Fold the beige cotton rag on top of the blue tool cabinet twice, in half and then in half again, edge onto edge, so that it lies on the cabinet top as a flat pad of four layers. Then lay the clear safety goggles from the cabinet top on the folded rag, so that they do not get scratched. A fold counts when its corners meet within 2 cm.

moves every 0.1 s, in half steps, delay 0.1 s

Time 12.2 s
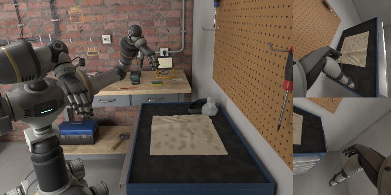C521 R444568402500600500568500426081t513490603i518589604m503590605r489590602l476588586e369538367 L495564522500600500432500573081t513510603i518411604m503410605r489410602l476412586e449583573

hold
L512504499500498500500r500501500
L530512498500496500500e518510491
L554520495500494500500t500498501i500501500m500501500r500502500l500501501e533520482
L574528492500490500500t500491502i500505501m500503500r500502500l500502501e531514482
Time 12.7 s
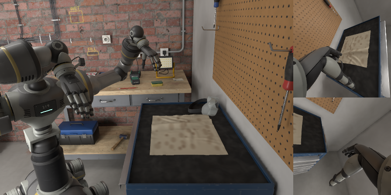C521 R444568402500600500568500426081t513490603i518589604m503590605r489590602l476588586e369538367 L499565521500600500431500572081t513510603i518411604m503411605r489411602l476412586e451583573

L588534491500488498500t500499500i500502501m500501500
L594536491500486498500i500502501l500499499
L596536493500486498500t500503499m500501500r500502500l500501500
L598536491500486500500t500495501i500505501m500502500r500503500l500502501e535500476
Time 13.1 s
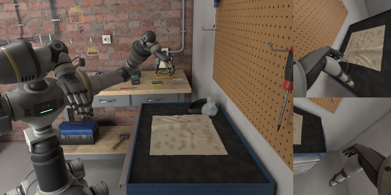C521 R444568402500600500568500426081t513490603i518589604m503590605r489590602l476588586e369538367 L520573519500600500424500565081t513508604i518414605m503412605r490413602l477414586e458584568

L598536491500486498500t500499501i500501500r500501500l500499500e539500472
L598536491500486498500t500498501r500502500l500501501
L598538491500486498500t500488502i500504501m500504500r500502500l500502501
L598536491500486498500t500502500i500501500m500502500l500499500
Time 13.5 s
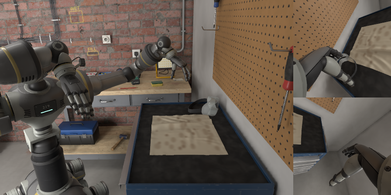C521 R444568402500600500568500426081t513490603i518589604m503590605r489590602l476588586e369538367 L541581517500600500418501557075t513503605i518417606m503415605r490416602l477415587e466582562

L596536491500486498500t500500499i500502499m500504500r500502500l500501500
L596536491500486498500t500500499i500499500m500501500r500503500l500502501
L598536491500486498500t500484502i500506501m500504500l500504502
L598536491500488498500t500500499i500502500r500502500l500499500
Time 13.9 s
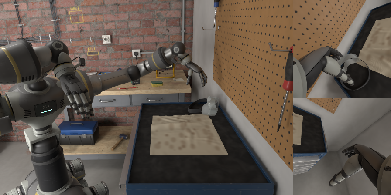C521 R444568402500600500568500426081t513490603i518589604m503590605r489590602l476588586e369538367 L559588516501600500413501549071t513501606i518418606m503417605r490418602l477416588e473580555

L592534491500488498500t500502498m500503500r500502500l500500501
L584532491500488498500t500506499i500496499l500503501
L568524492500490498500t500488501i500505501m500505500l500504502
L548518495500492498500t500500499i500500499m500501500l500498499
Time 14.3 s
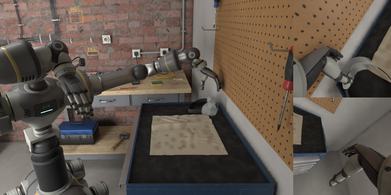C521 R444568402500600500568500426081t513490603i518589604m503590605r489590602l476588586e369538367 L578595514501600500409501541067t513500605i518420606m503421605r490420602l477419589e483575541

L532512498t500496500i500502500m499499500l500498499
Lt501487499i500507500m499499500l499498499
Lt500504500i500499500m498491499
Lt500507499m498488498r497488498l498496499
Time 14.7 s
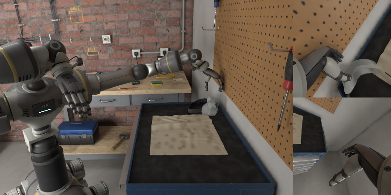C521 R443568402500600500568500426081t513490603i518589604m503590605r489590602l476588586e369538367 L580595514506600499408505539047t513489606i518426606m506432606r492431604l479425591e485575538

Lm498485498r497485497l497493498
Lt500503499i500501499m497485498r497488498l497495498
L516512495500502508500m497485498r496487497l496495498
L503514490498506504500t500499500i500499500m496488498r495489497l496497499
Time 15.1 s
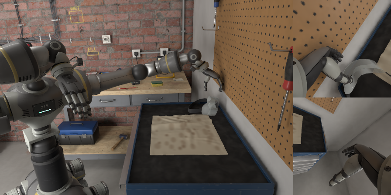C521 R443568402500600500568500426081t513490603i518589604m503590605r489590602l476588586e369539367 L580596514506600500408506539060t513499604i518423605m505429606r492429603l479424591e485575538

L491516484496508502500t500497500i500501500m498496499r497496499l498500500
L483516479496510500500i500503500m500501499r499500500l500501500
L481516477496512500500t500488500i500509500m501507500r501502500
L483516483496514498500t501476498i500514500m501510500r501502500
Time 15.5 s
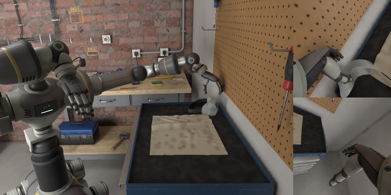C521 R445568402500600500568500426081t513490603i518589604m503590605r489590602l476588586e369539367 L578599510510599497411510545056t513494605i518427605m503426605r489425602l477426592e481578545

L493524484496514496500t500501500i500499500m500501501
L501532486496512496500i500495500
L503524488496508498500m500496500
L502510494498504500500
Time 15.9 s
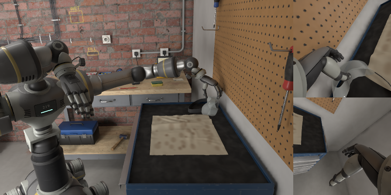C521 R445568402500600500568500426081t513490603i518589604m503590605r489590602l476588586e369538367 L577604507512599493416514552054t513493605i518427605m503427606r489426602l477427592e480579546

hold
hold
L500502500
L504510500
L508520500
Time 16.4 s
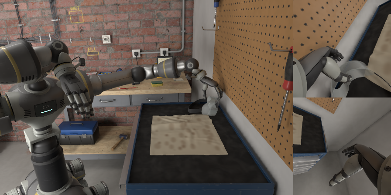C521 R444568402500600500568500426081t513490603i518589604m503590605r489590602l476588586e369538367 L577605507512599493416514553056t513495605i518426605m504426605r489426602l477427592e480579546

L508526500
L504528500
L500528500
L500524500
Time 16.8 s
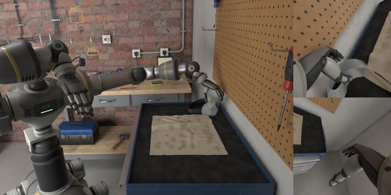C521 R444568402500600500568500426081t513490603i518589604m503590605r489590602l476588586e369538367 L578610507512599493416514553056t513495605i518426605m504426605r489426602l477427592e481580546

L500516500
hold
hold
hold
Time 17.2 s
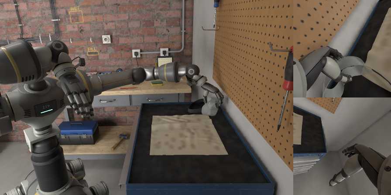C521 R444568402500600500568500426081t513490603i518589604m503590605r489590602l476588586e369538367 L578613507512599492416514553056t513495605i518426605m504426605r489426602l477427592e481580546

Lt500496500i500503500m500503500r500504500l500501500
Lt500493500i500507500m500507500r500507500l500504500
Lt500489500i500510500m500510500r500510500l499507499
Lt500494500l499503499
Li500499500m500499500r500503500l499496499
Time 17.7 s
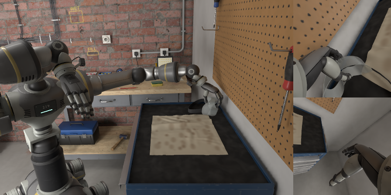C521 R444568402500600500568500426081t513490603i518589604m503590605r489590602l476588586e369538367 L578613507512599492416514553043t513489605i518435605m503434605r489434602l477434593e481580546

Lt500492499i500499500m500498500l500496499
Lt500488498i500501499m500499499
Lt500490499l500498499
L496492500t500489498i500507499m500506499l500499500
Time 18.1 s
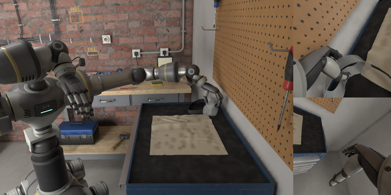C521 R444568402500600500568500426081t513490603i518589604m503590605r489590602l476588586e369538367 L578613507512599492416514553042t514486604i518433605m503431605r489433602l477430592e481580546

L490478501r500503500l500501500
L488470501l500501500
L486470501
L490478501t499488499
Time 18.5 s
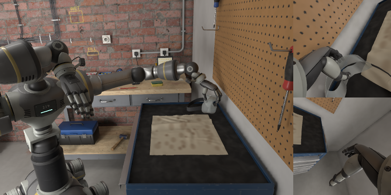C521 R444568402500600500568500426081t513490603i518589604m503590605r489590602l476588586e369538367 L576608507512599492416514553041t514487604i518434605m503433605r489434602l477430592e479579548

L496488500r501503499l500501500
hold
hold
hold
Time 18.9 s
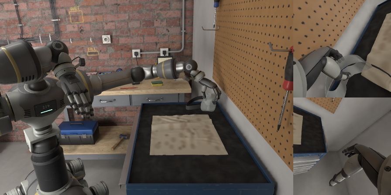C521 R444568402500600500568500426081t513490603i518589604m503590605r489590602l476588586e369538367 L576606507512599492416514553041t514487605i518435605m503433605r490434602l477431592e479579548

L492500502500508500500
L484500503500516500500
L474500505500522500500
L466498506500530500500
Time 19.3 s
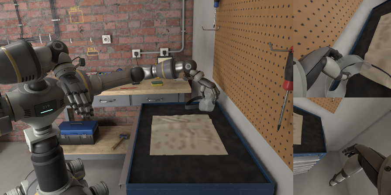C521 R444568402500600500568500426081t513490603i518589604m503590605r489590602l476588586e369538367 L573607507511599492421514559041t514487605i518435605m503433605r490434602l477431592e478580549

L462498508500534500500
L462500506500536500500
L460500506500536500500
L460500506500536500500
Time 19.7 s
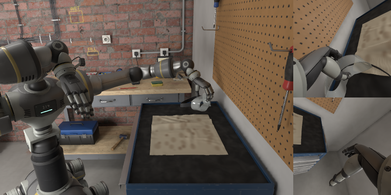C521 R444568402500600500568500426081t513490603i518589604m503590605r489590602l476588586e369538367 L565607509509599489438514577041t514487605i518435605m503433605r490434602l477431592e476580552

L460500508500538500500
L462500508500538500500
L462500508500536500500
L460500506502536500500
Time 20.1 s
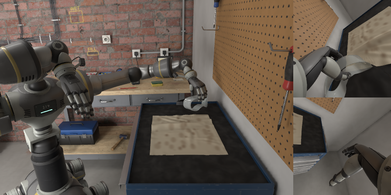C521 R444568402500600500568500426081t513490603i518589604m503590605r489590602l476588586e369538367 L556607510506599487464514592041t514487605i518435605m503433605r490434602l477431592e473581555

L460500506502536500500
L460498506500536500500
L460500506500536502500
L460500506500536502500
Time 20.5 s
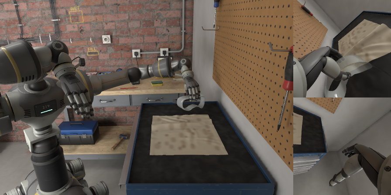C521 R444568402500600500568500426081t513490603i518589604m503590605r489590602l476588586e369538367 L547607512502599486490514599041t514487605i518435605m503433605r490434602l477431592e473582556

L462500506500536500500
L464502508500536500500
L470504506500534500500
L476508503500530500500t499487498r500501500
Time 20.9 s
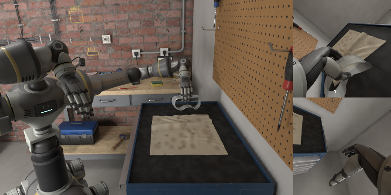C521 R444568402500600500568500426081t513490603i518589604m503590605r489590602l476588586e369538367 L540607513499599486513514598041t514487605i518435605m503433605r490434602l477431592e472582556

L482512503502520500500
L484518503502510502500
L488524503500504502500
L494526500t499491499i500504500m500503500
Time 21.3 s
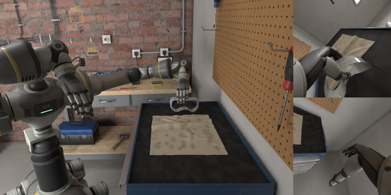C521 R444568402500600500568500426081t513490603i518589604m503590605r489590602l476588586e369538367 L536611514496599487526514596041t513487605i518435605m503433605r489434602l477431592e472583556

L498518500t500497500i500501500m500501500r500501500
L500506500500500498500t500501500i500499500m500499500r500499500
Ll500499500
L500500500t500501500i500499500m500499500r500499500l500498500
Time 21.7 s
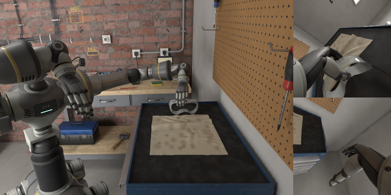C521 R444568402500600500568500426081t513490603i518589604m503590605r489590602l476588586e369538367 L536613514497599486526514596044t513489605i518433605m503432605r489433602l477430592e471583557

Lt500501500i500499500m500499500r500499500l500498500
Lt500503500i500497500m500497500r500497500l500497500
Lt500507500i500494500m500494500r500493500l500496500
Lt500506500m500495500r500494500l500497500
Lt499504500l500500501
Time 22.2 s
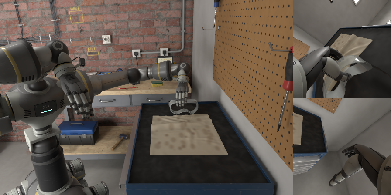C521 R444568402500600500568500426081t513490603i518589604m503590605r489590602l476588586e369538367 L536613514497599486526514596052t513493605i518429605m503428605r489428602l477425592e471583557

Ll500499500
hold
Lt500499499
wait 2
L500476500t500501500i500499500
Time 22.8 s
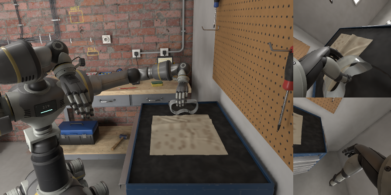C521 R444568402500600500568500426081t513490603i518589604m503590605r489590602l476588586e369538367 L536613514497599486526514596055t513495604i518427605m503426605r489426602l477424591e471583557

L500452498r500499500
L497430488m500499500
L491422472
L481440445504498500500
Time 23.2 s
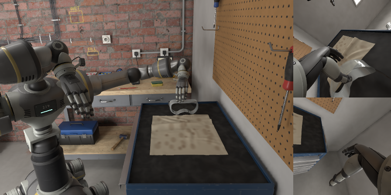C521 R444568402500600500568500426081t513490603i518589604m503590605r489590602l476588586e369538367 L535602512497599486526514596057t513496604i518426605m503426605r489425602l477424591e473582555

L474466419506496500500
L469484406506494500500
L467494402504496500500
L467502402504496500500
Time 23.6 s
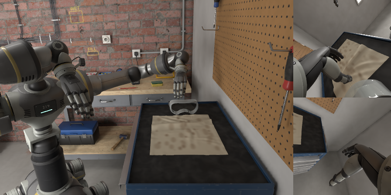C521 R444568402500600500568500426081t513490603i518589604m503590605r489590602l476588586e369538367 L530595495498600490523510597057t513496604i518426605m503425605r489425602l477424591e475581554

L469508404504496500500t500499500m500501500r500501500
L469514404504496500500
L469518406504496500500t500498500i499501500m500502500r500502500l500501500
L469522406504494500500
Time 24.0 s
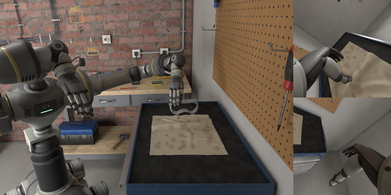C521 R444568402500600500568500426081t513490603i518589604m503590605r489590602l476588586e369538367 L524597477499600493521507598057t513495604i518426605m503426605r489426602l477424591e477579551

L469526406504494500500t500498500i500502500l500501500
L467528406504496500500t500496500i500503500m500501500r500501500
L469526408504496498500t500498500i500502500m500502500r500502500l499498499
L471526413504496498500l499498499e527492450
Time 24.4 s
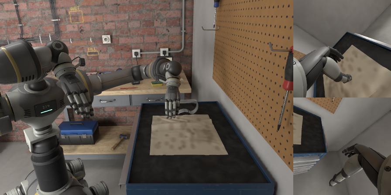C521 R444568402500600500568500426081t513490603i518589604m503590605r489590602l476588586e369538367 L516603454499600497517503599052t513492604i518429605m503427605r489427602l478429593e483575541

L474524421504496500500l499497499
L479520437l499498499
L486512457500498500500
L493506478
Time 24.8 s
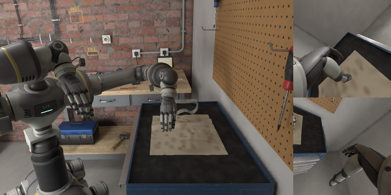C521 R444568402500600500568500426081t513490603i518589604m503590605r489590602l476588586e369538367 L511607439499600500514500599050t513492604i517429605m503429605r489429602l478429593e488574532

hold
hold
hold
hold
L498518492500502498500
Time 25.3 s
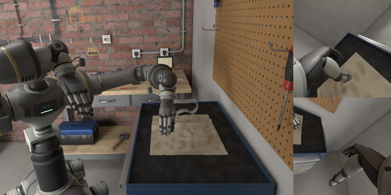C521 R444568402500600500568500426081t513490603i518589604m503590605r489590602l476588586e369538367 L510608437499600500514500599050t513492604i517429605m503429605r489429602l478430593e488573532

L497538484500504498500
L497550480500504500500e505496486
L499548482500504500500e505494486
L499538488e503496490
